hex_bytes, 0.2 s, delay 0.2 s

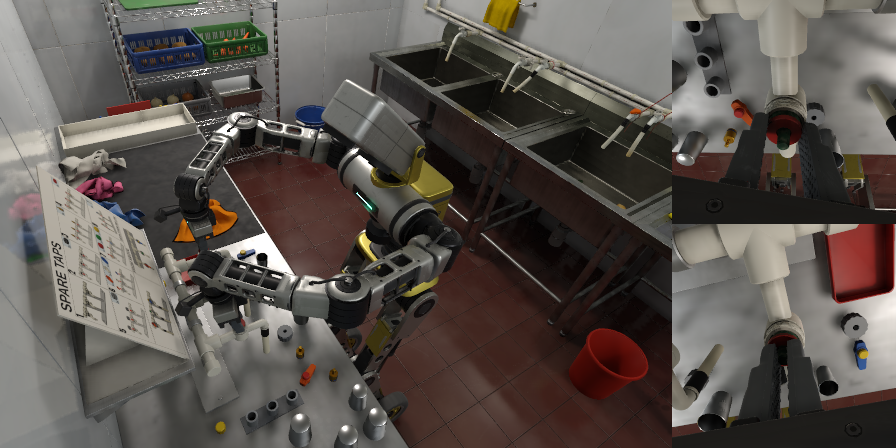R -311 858 803, 0 100 0, -51 0 86, 8. L -175 866 571, 20 98 6, -27 0 96, 26. Base. Camera 1095, 5 68 73, 100 -7 0

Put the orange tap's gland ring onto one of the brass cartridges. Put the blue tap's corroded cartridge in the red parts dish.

8008007C0800800800FFB7F17FF7B6800800800FFE800800800
